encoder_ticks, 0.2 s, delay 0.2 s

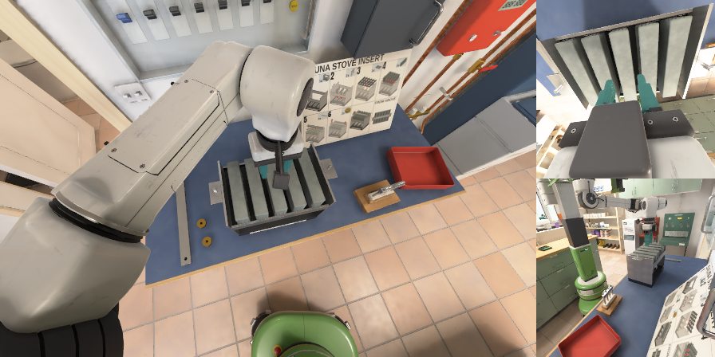R joints -82 82 93 109 -81 -90 -42, 698 188 264, 0 0 -100, 26 -97 -1, 42. Torso joints 530. Camera 502 197 648, 41 1 -91, 3 -100 0
1112,2977,3107,3283,1127,1023,1574,42,530

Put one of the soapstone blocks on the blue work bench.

1233,2948,3114,3314,1156,1014,1427,39,533
